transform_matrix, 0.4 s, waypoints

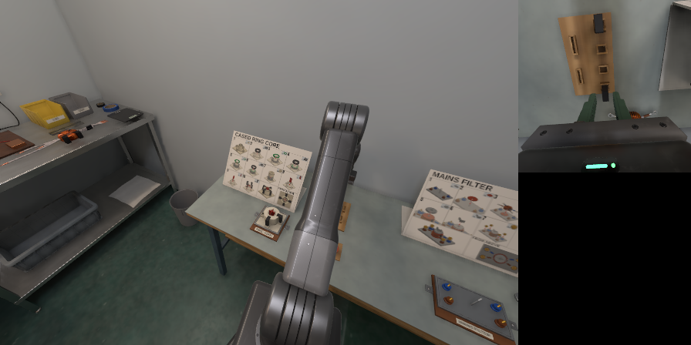R 698 -101 91, 0 0 -100, 17 99 0, 30. Base. Camera -86 27 790, 72 25 -64, 32 -95 0
matrix: -0.986 0.166 -0.002 0.698 0.166 0.986 -0.003 -0.101 0.002 -0.003 -1.000 0.091; gripper: 0.030
base: 0.000 0.000 0.000

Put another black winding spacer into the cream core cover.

matrix: -0.986 0.166 -0.002 0.697 0.166 0.986 -0.006 -0.100 0.001 -0.006 -1.000 0.055
